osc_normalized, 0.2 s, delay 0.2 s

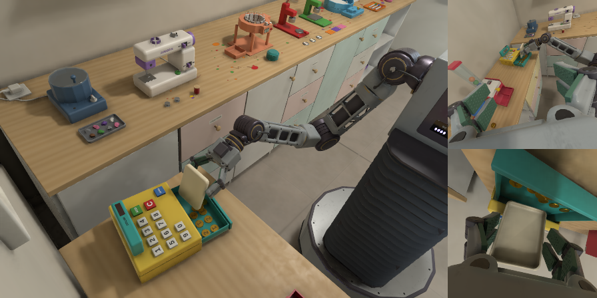R 701 -467 107, 92 3 -39, -3 100 -1, 89. L 458 81 383, 39 -79 -47, -90 -44 -1, 112. Camera 1072 -66 818, -53 -45 -72, -71 70 8

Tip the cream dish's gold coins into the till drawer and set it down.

[-0.075, 0.089, 0.107, -0.314, 0.239, 0.029, -0.42, 0.000, 0.000, 0.000, 0.000, 0.000, 0.000, -1.00]
